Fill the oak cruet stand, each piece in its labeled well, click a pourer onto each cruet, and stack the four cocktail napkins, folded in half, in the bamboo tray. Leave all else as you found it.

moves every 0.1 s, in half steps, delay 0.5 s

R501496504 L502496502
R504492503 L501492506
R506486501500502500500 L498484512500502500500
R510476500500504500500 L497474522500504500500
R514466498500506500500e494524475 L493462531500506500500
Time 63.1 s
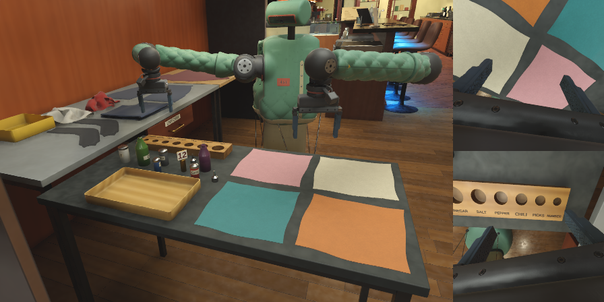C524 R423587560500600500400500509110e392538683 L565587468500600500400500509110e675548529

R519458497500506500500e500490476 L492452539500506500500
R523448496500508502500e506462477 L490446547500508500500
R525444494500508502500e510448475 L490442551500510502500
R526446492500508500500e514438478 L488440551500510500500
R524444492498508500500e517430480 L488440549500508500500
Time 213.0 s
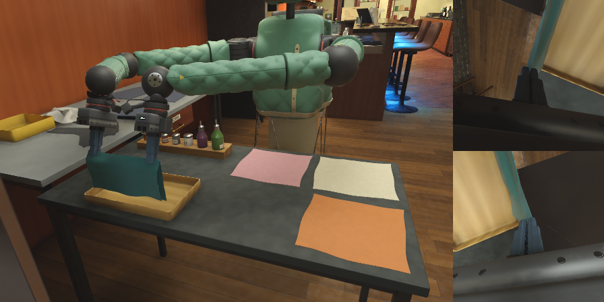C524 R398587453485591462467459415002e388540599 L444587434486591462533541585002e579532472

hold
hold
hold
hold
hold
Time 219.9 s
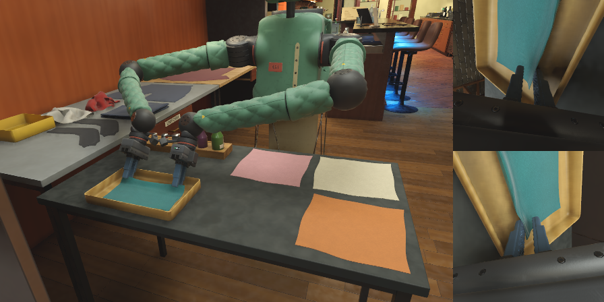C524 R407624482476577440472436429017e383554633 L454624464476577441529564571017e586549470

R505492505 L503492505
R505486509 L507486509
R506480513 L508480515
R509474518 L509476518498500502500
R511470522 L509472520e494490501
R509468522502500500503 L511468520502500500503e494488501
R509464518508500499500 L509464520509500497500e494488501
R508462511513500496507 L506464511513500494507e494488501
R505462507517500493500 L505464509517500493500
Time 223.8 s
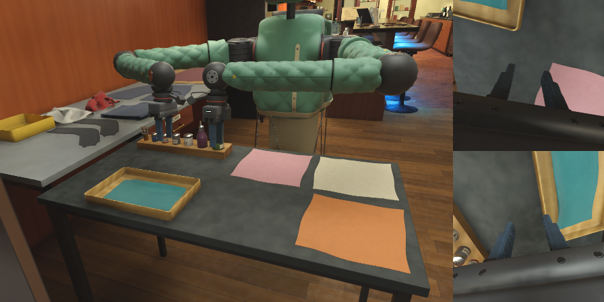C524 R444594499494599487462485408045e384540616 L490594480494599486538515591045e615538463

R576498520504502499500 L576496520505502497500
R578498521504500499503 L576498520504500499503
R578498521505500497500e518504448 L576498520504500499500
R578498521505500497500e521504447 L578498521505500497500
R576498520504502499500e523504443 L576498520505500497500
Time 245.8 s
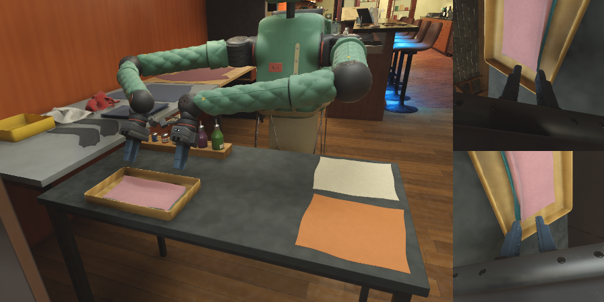C524 R410610489479583448470444423024e382549637 L456610470479582447530557577024e589543469

R506460503519500493503 L505462505519500493503
R503464505517500495500 L503464505519500493500
R501472504515500494500 L501472504515500494500
R504478503511500496500 L503478505511500496500e483498505
R504484503507500497500 L504486503
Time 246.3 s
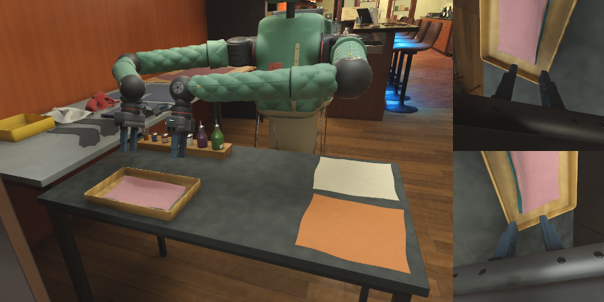C524 R410600490487594467466465413036e382545630 L456600472487593466534536587036e588541469

hold
L502496500500500500500
L502496500
hold
R506496499 L508496499
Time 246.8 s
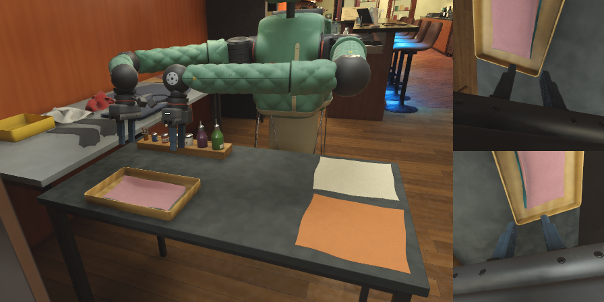C524 R410593490492598480464478409039e383542624 L457593472492598480536522591039e587539469

R517498495 L517496495
R532498489502502500500 L532498489502500500500
R546498481e507498455 L546500481
R559498475502500500503 L559500475502500498503e542506489
R565498472502500500500 L568500470502502498500
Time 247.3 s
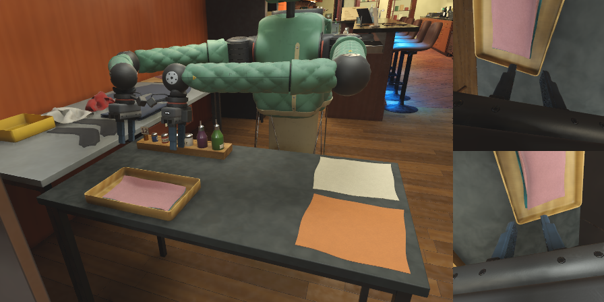C524 R410592491493598481464479409039e383541624 L457593472492598480536521591039e587538469

R574500469502500498500 L574496467504502499500
R576502470504502499500 L574502469
R576502468 L574500467502500498500
R576500468502500498500 L574500467502500498500e556510493
R574500469502500498500 L574500467504500499500e562504494
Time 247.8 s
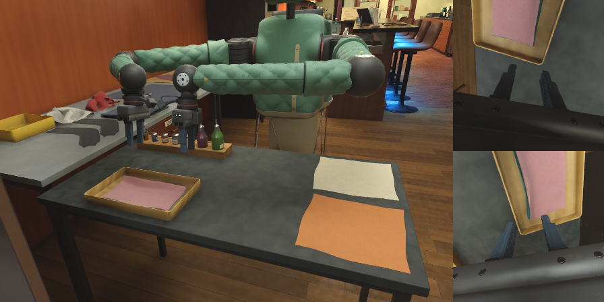C524 R421593486492598482464480409042e384541617 L467593467493598481536520591039e596539466

R576500470502502498500 L576500468
R574502469 L574502467502502498500
R574498467502500498500e532500426 L574498467502502498500
R576502470504500499500 L576502468504500499503
R576500470 L576502468504500499500
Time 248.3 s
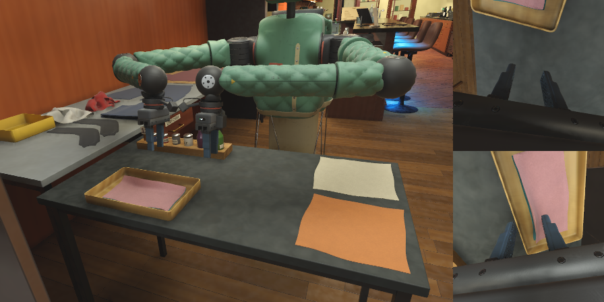C524 R440594477494599485463483409042e388542601 L486594458494599484537517591042e614540463

R576500470502500498503 L574500467
R576500468502502498500 L574500467502502498500e558502505
R576502468 L576500468502502498500
R574500469502500500500 L576500468502500498500
R576502470502500498500 L576502468504500499500
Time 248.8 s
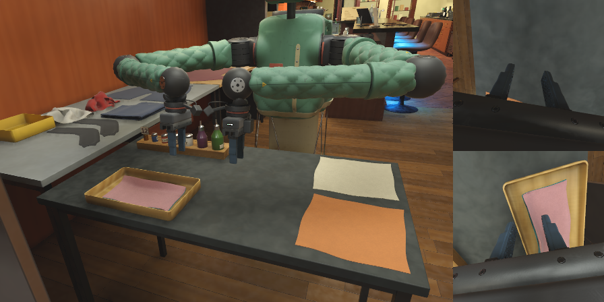C524 R457595469494599487462486409042e394542584 L503595450494599487538515591045e633541462

R576500468502500498500 L574500465
R576502468502502498500e553506432 L574500465502502498500
R574500469502502498500 L574500467502502498500
R571500471502500498500 L572500469502500498500e541500511
R573502471502500498500 L574500469502500498500
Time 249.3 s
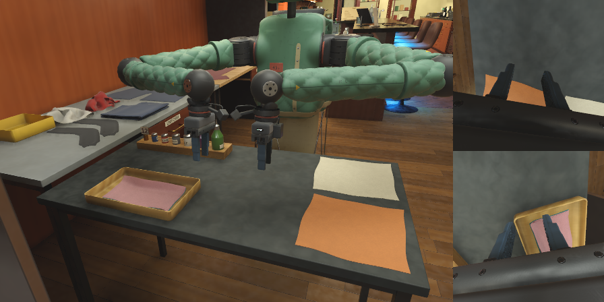C524 R476596460495599490461488409045e404543567 L523596440495599489539512591045e651541464

R574500469502500498503e563510437 L572498469502500498503
R572498469502502500500e564504439 L572500469504500499500
R572500469502502500500e566506442 L572500469
R573504471502500498500e565512446 L574502467502502498500
R573502471502500498500e565510450 L572500467502502498500
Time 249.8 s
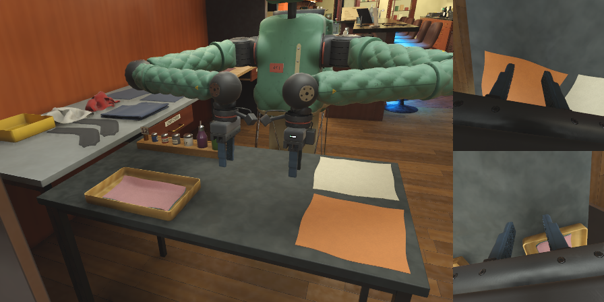C524 R496597451496600492460492409045e416544552 L542597431496600492540509591045e667541467

R570500471502500498500e571510447 L572500469502500498500
R572500469502500498500e575510447 L572498469502500498500
R572500469502502498500 L572498469502500498500
R571500471 L570498469502502498500
R571500471500500498500 L570500469502502498500
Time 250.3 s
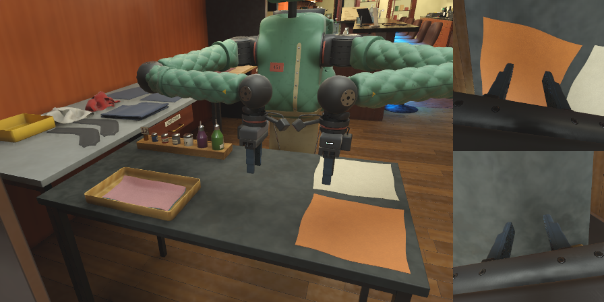C524 R517598441497600495459495409048e431545537 L563598421497600495541506591048e681541472

R571502471502500498500 L572500469502500498500
R571502471e584508459 L570500469502500498500e515502510
R565508474502502498500e576508468 L563506472502500498500
R550518480 L552518478502502498500
R535538485 L537538486
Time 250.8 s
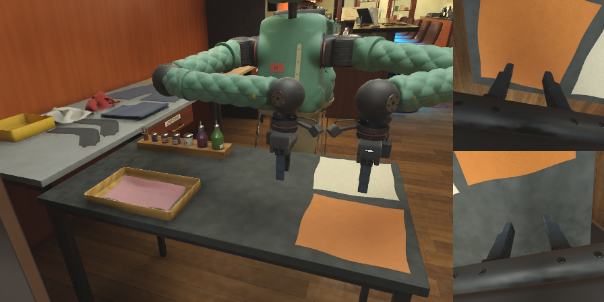C524 R536599432498600498458497409048e447545525 L582599411498600498542503591048e692541477

R520554491 L519554493500500498500
R509566497 L506566499
R500574502 L502572500
R499570504e518542499 L500572502e483532493
R499562504e521536497 L499562504e481526491
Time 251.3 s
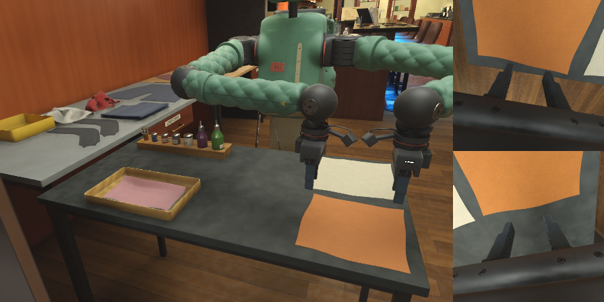C524 R552602425499600500457500409048e464547517 L598601404499600500542500591048e699542481

R498548502e521532497 L499548504
R498536502e521530497 L499534504
R499520504e519522497 L500518502
R499506504e517514497 L500508502
Re517508495
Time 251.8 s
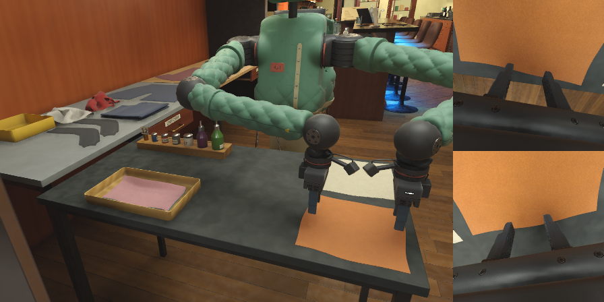C524 R555622423499600500458500409048e468557516 L601621402500600501542499591048e699548481

R500496502
hold
hold
hold
R495496503 L495494503
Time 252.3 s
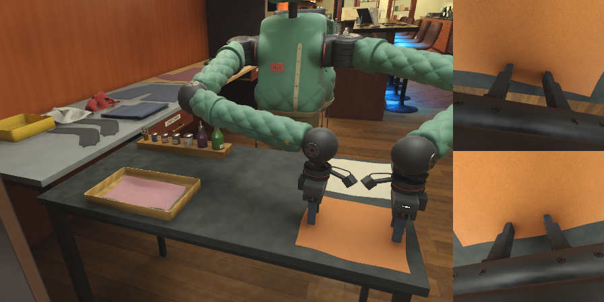C524 R555629423499600500458500409048e469561517 L601628403500600500542500591048e698551481

hold
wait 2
R500498502
R500500502 L500500502
R498502502 L500502502
L498504502
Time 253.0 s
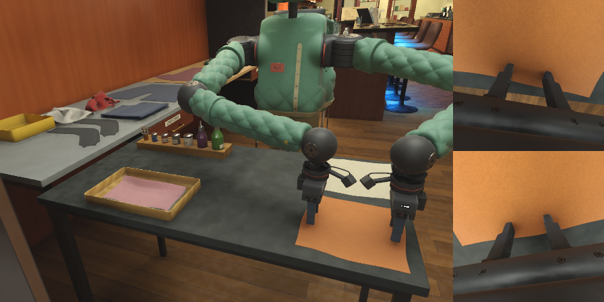C524 R554629423499600500458500409048e469561517 L600628403500600500542500591048e698551481

R500504502 L498502502
L500504502500500500503
L500504502500500500503
R500502502 L500504502500500500503
R500504502500500500496 L498502500500500500493
hold
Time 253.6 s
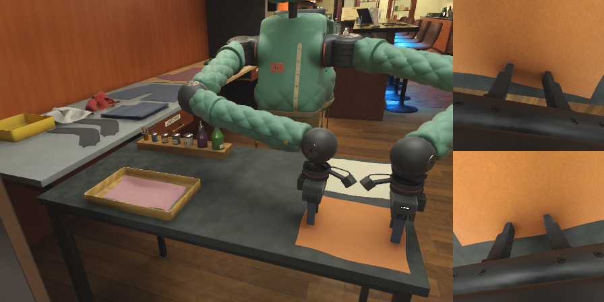C524 R554629423499600500458500409048e469561517 L601629403500600500542500591048e698552481

hold
hold
R497502504500500500494 L500502502502500500496
hold
R498502502500500500495 L499502504500500500494
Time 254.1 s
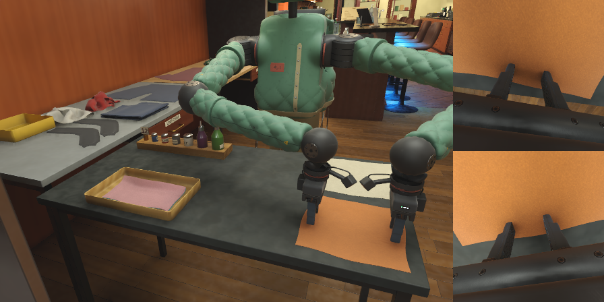C524 R554629423499600500458500409045e469561517 L601629403500600500542500591044e698552481

hold
R499502504498500500495 L499502504500500500495
hold
R499502504500500500494 L499502504502500500494
hold
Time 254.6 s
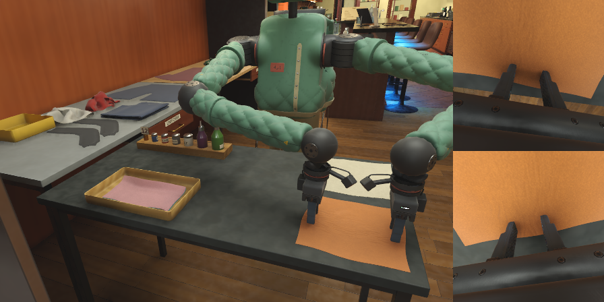C524 R554629423499600500458500409039e469561517 L600629402500600500542500591040e698552481

R498504502500500500495 L500502502500500498495
hold
R498502502500500500494 L499502504500500500495
hold
R500502502500500500495 L501502504502500500495
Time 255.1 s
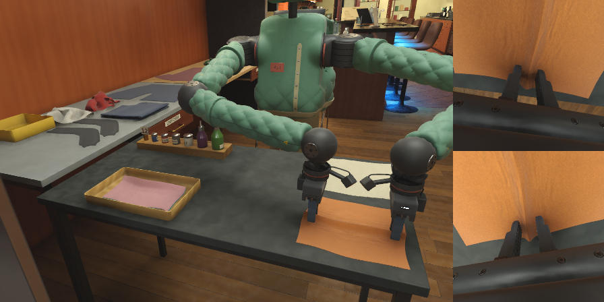C524 R554629424499600500458500409024e469561517 L600629403500600500542500591024e698552481

hold
R499504504500500500497 L499502504500500500497
hold
R497502504500500500495 L499502504500500500495
hold
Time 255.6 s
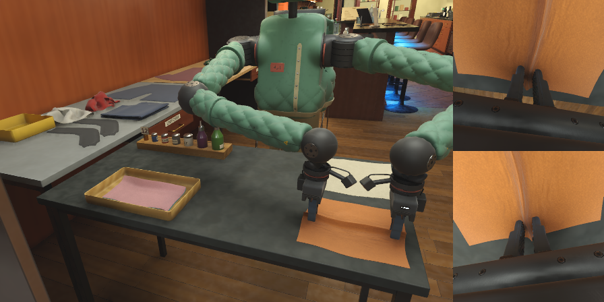C524 R554629423499600500458500409014e469561517 L600629402500600500542500591015e698552481

hold
R500504502
hold
L500504502
R498502502
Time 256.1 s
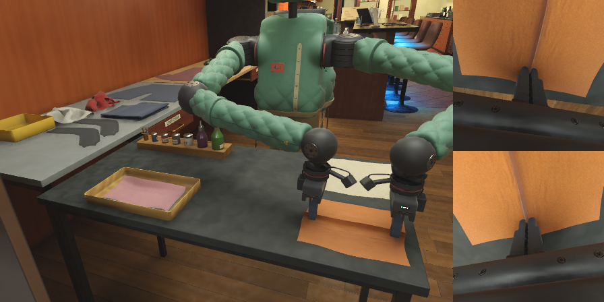C524 R554629423499600501457500409002e469561517 L600629403500600500542500591002e698552481

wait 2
R500496502 L500498502
R500490502 L500490502
R500478502 L500480502
R497466504 L499466504
R497458506 L499458506
R499456504 L499454504
R500452502 L500452502
R500452502 L500450502
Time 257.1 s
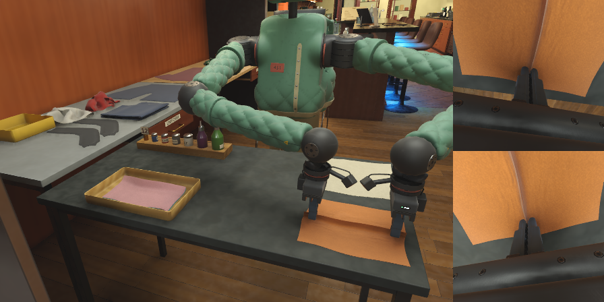C524 R554628423499600501457500409002e469561517 L600628402500600500542500591002e698552481

R498452502e509480493 L500450502e487486494
R497450504e509478493 L498450502500500498500e485484492
R497446504e511478494 L498446502e487486492
R499446504 L497444504e487490492
R500442502 L500444502e491488494
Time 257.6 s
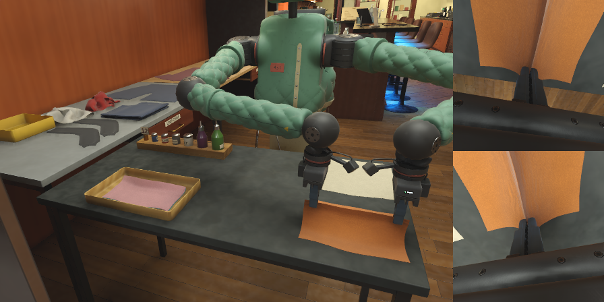C524 R554618423499600500458500409002e468557516 L601618403499600500542500591002e699549481

R500440502 L500440502e491486494
R497434504 L498432502e487484492
R493430503 L495430503e483484489
R483438505498500500500 L483438507e478488486
R466454509 L466454509498500502500e473490481
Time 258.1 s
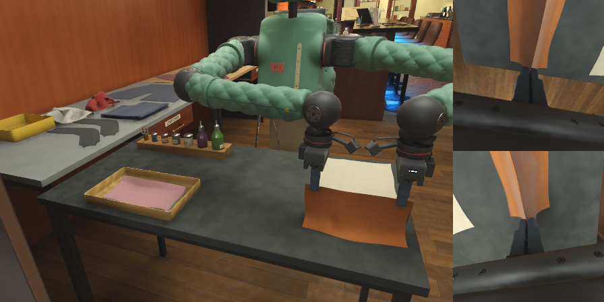C524 R554605424499600500457500409002e467549516 L600605403500600500542500591002e700544481

R447474514496498501500 L447474512496500501500
R435490516496498501500 L435488516496500501500
R427496515495500503500 L426496519496500501500
R425498514495500503500 L426498517493498503500
R426498517493500503500e451502527 L428498517493498503500
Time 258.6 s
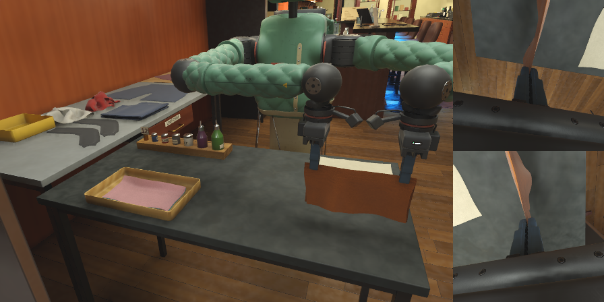C524 R552589424499600499457499410002e465541516 L598589403500600500542500591002e699538481

R426496517494500501500 L428496517493500503500
R424496516496498501500 L426494519494500501500e442502472
R426498517496498501500 L426496519494500501500e445500475
R426498517493500503500 L426496519495500503500
R426496517493500503500 L426498517495500503500
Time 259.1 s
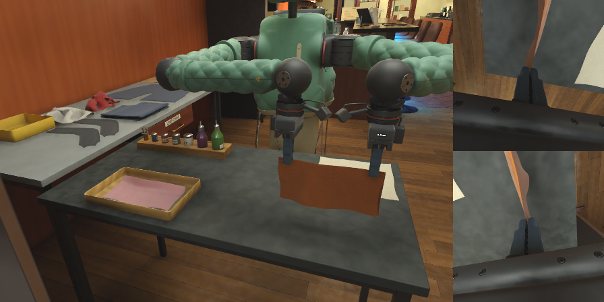C524 R534587427497600495458495409002e452540523 L581588407498600495541505591002e691537476

R426496517495500503500 L426496517493498503500
R424496516495498503500e458502534 L426496517
R426496517493498503500e460502534 L426496519494500501500e437506478
R427496515e462508534 L428496517493500503500e438498480
R425496514496500501500e462508536 L426494517493500503500
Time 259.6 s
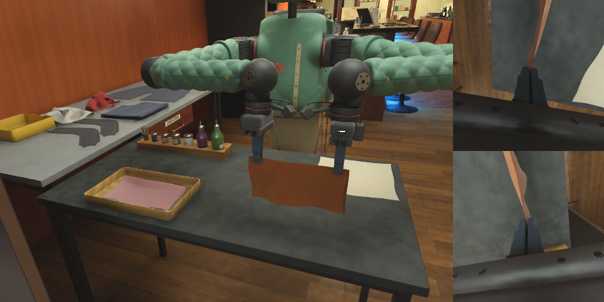C524 R517587431496599490459490409002e436539532 L563587411496600491541510591002e679537471

R426498517494500501500e464506535 L428498517493498503500
R426496517493500503500 L424498518493498503500
R426494517493498503500 L426496517493500503500
R426496517495498503500 L428496517
R424496516495500503500 L426496519494500501500
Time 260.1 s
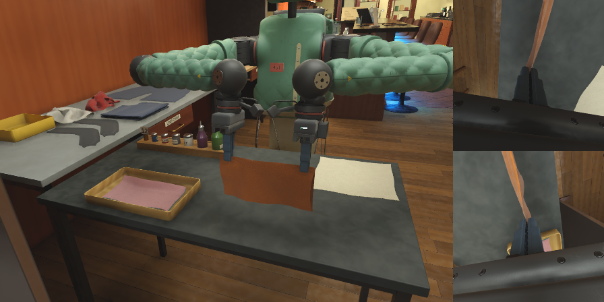C524 R496587435494599486460484410002e424539543 L542587415494599486540515590002e666537467

R427498515493500503500 L426496519493498503500e427504488
R427498515493500503500 L426496517493498503500e429504491
R428496517494500501500 L429494515493500503500e428506493
R428496517494498501500 L430498517493500503500e428510495
R429496515493498503500 L428498517493500503500e426508496
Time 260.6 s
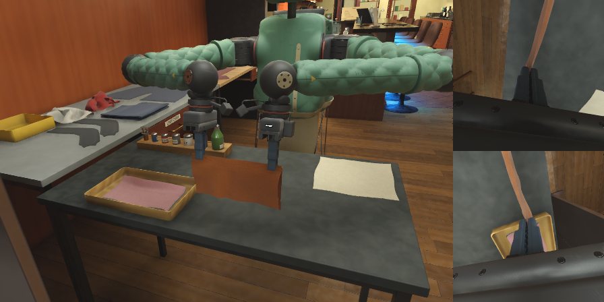C524 R478587439492598481461479410002e413539555 L525587419492598482539520590002e651537464

R429498515495500503500 L429496515e423508498
R427498515495500503500 L428496517495500503500e423508500
R431498515493500503500 L432498518493498503500e429508503
R431494513493500503500 L432496518493498503500e424508504
R429494515495500503500 L430494517493500503500e422508506
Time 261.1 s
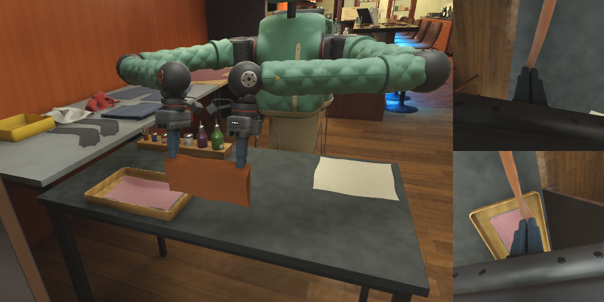C524 R457587443490596475463473411002e403540568 L504587424490597476538526589002e635537462

R431496515495498503500 L431496515493500503500e424508508
R431496515493498503500 L431498515493500503500e421510510
R429494515493500503500 L428496517493498503500e421510514
R431494515494500501500 L431496515493498503500e423506516
R429496515493500503500 L431496515493500503500
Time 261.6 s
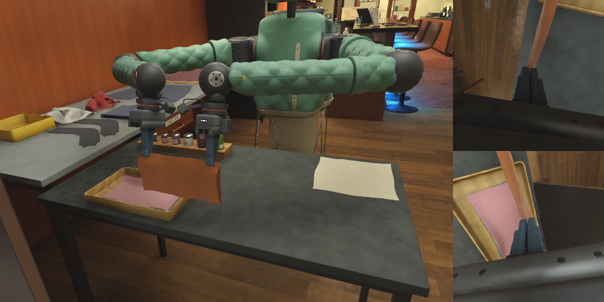C524 R439587446488595471463468413002e396540580 L486587427489595472537530588002e618536463

R431496513493498503500 L430494517495500503500
R429494515495498503500 L430494517495500503500
R429496515495500503500e493504519 L431496515493500503500
R435502514493500503500e493502521 L437502514493498503500
R445508512e496510514 L445508514493498503500e429512525
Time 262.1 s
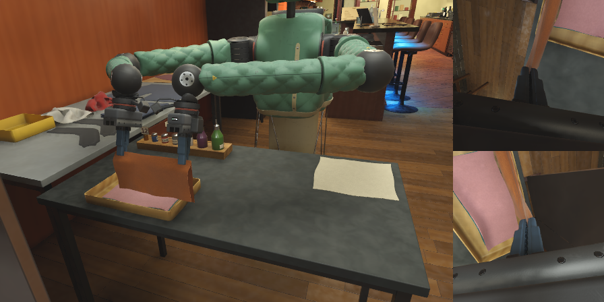C524 R420587450487593466464464414002e391540591 L467587431487593467535536587002e600535465

R466518509496500501500 L468520509e451516516
R489526502 L489526504
R502528500 L502528500
R502520500 L502520500
R502512502 L502512502
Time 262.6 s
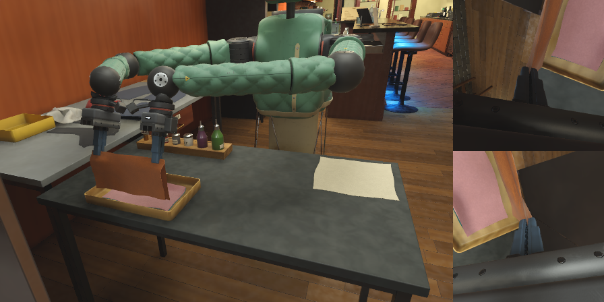C524 R401587454485591462466459415002e388541600 L448587436485592463534540585002e583536471

R499508504 L501508504
hold
L502498502
R504496501
hold
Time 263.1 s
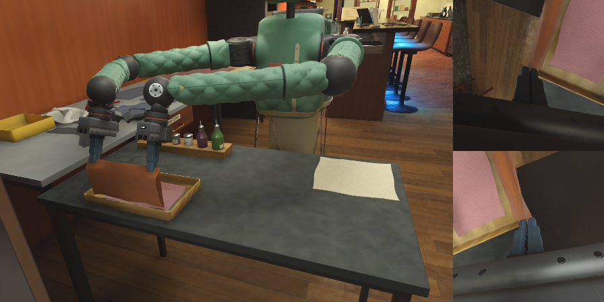C524 R396594455485590460467457416002e387544603 L443594436485591461534542584002e579539472

hold
hold
R504496501 L504496501
R506494501 L506496501
hold
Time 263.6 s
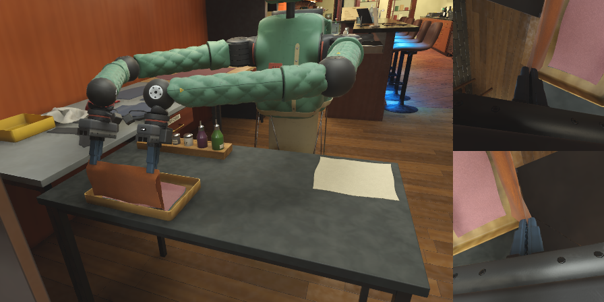C524 R396596455485590460466457416002e387545603 L443595437485591461534542584002e578540472

hold
hold
hold
hold
hold
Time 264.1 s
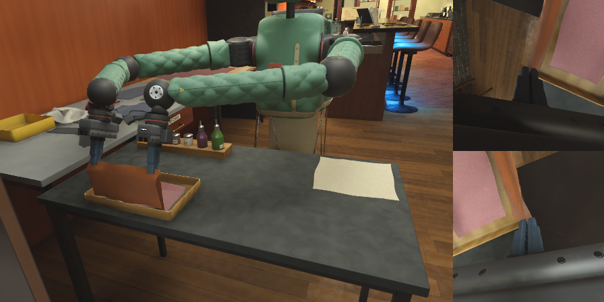C524 R396595455485590460466457416002e387545603 L444595437485591461534542584002e579540472

R503498505 L504498503
R505502507 L505502507498500502500
R506504511498500502500 L508506511496500501500
R508506515495500503500 L510508514493500503500
R509508520493500503500 L509510518493500503500
R511510520493500503500 L509512522491500503500
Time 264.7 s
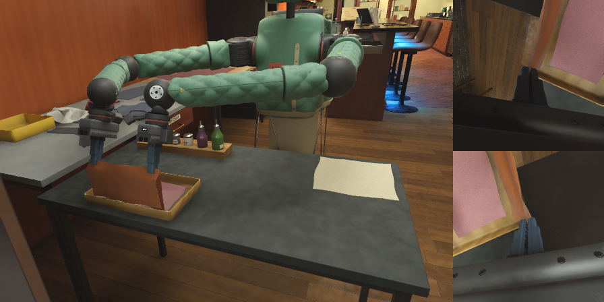C524 R396595455485590460466457416002e387545603 L444595437485591461534542584002e579540472

R511512520493500503500 L511512522491500503500
R511514522491500503500 L511512520491500503500
R511512522491500503500 L511512520491500503500
R511510522493500503500 L511512522493500503500
R511510522493500503500 L511514522493500503500e498512502
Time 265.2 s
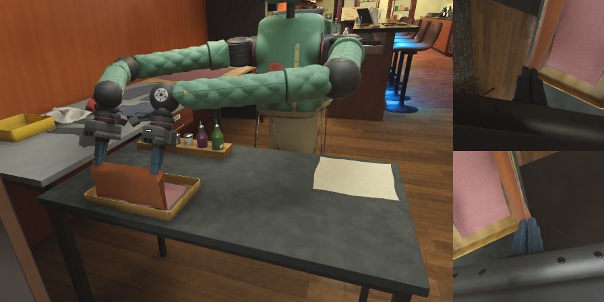C524 R398598458483589457467454418002e386546607 L445598440483589457533546582002e581541471

R511512522493500503500 L511512522493500503500
R511512522493500503500 L511510522493500503500
R511512522491498503500e497506516 L510512524493500503500
R511510522491500503500 L509512522493500503500
R511510522493500503500 L511512522493500503500
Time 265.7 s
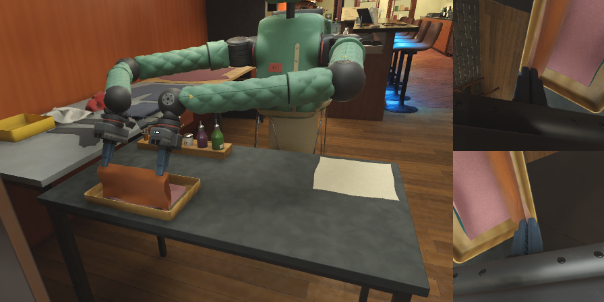C524 R400602464481585451468448421002e385548614 L447602445480585451531553579002e584542470

R509512522493500503500 L511512520493500503500
R509514522493500503500 L509514520491500503500
R509514522493500503500 L509514520492500501500
R509514520493500503500 L511514520493500503500
R509514520491500503500 L511512520493500503500
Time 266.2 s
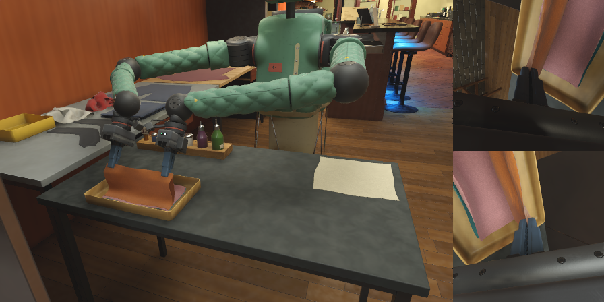C524 R402606469479581446470442425002e384549621 L449606451478581446530558575002e587544469

R511514520491500503500 L511514520493500503500
R511512520493500503500 L509514520493500503500e489512504
R509514522493500503500 L509516520493500503500
R509514522 L509514520494500501500
R509516520495500503500 L509516522494500501500
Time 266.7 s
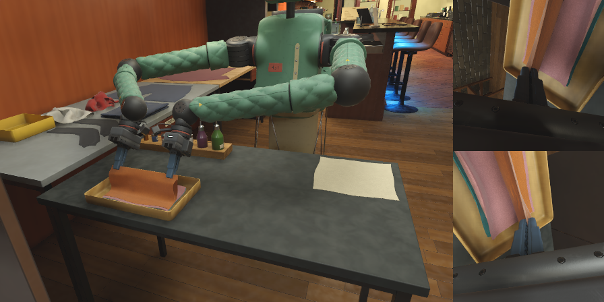C524 R404611475477577441471437428002e383551627 L452611456476577441529564571002e588546469

R509514518493500503500 L509516520
R511516520 L509516518495500503500
R507512517496500501500 L509512518495500503500
R508510515496500501500 L508510515496500501500
R506508513496500501500 L506508511
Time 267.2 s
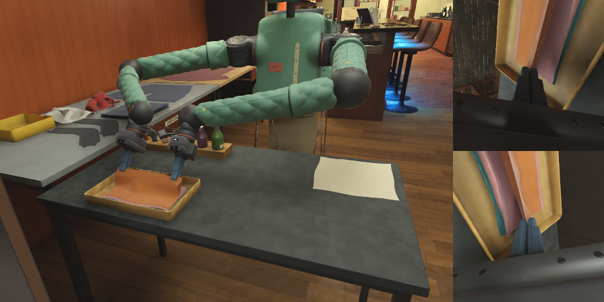C524 R406615480475574437473432432002e383553633 L454615461475573436527568568002e588548469

R505504509 L505504507498500500500
hold
L504498503
hold
hold
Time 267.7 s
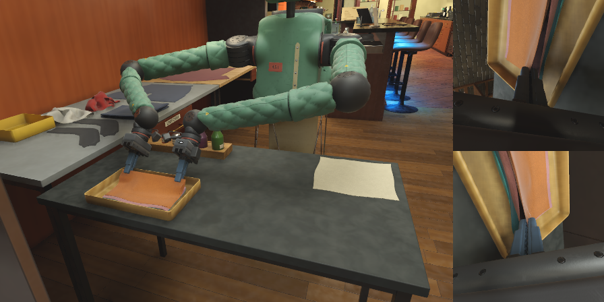C524 R408620484474570434474429435002e383554637 L455620465473570434526571565002e589551469

R503496505 L503496505
R505496507 L505496507
R505496507 L505496507
R505496507500500500513 L505496507500500502513
hold
hold
